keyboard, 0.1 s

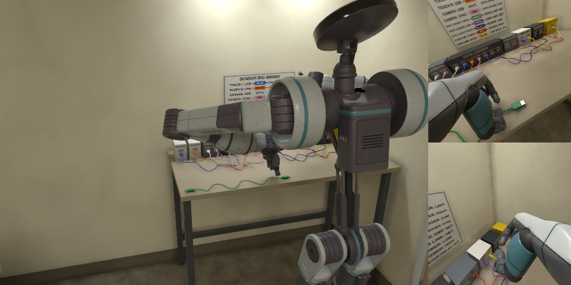R 533 492 1853, -21 82 53, 87 -9 48, 4, tips 24 41 133, 26 76 135, 9 54 93. L 301 780 1576, 25 97 3, 13 0 -99, 5, tips 24 -40 134, 26 -76 135, 9 -54 93. Base. Camera 817, -1 36 93, 100 2 0

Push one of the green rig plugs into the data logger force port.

L> d7 f7 w1 z6
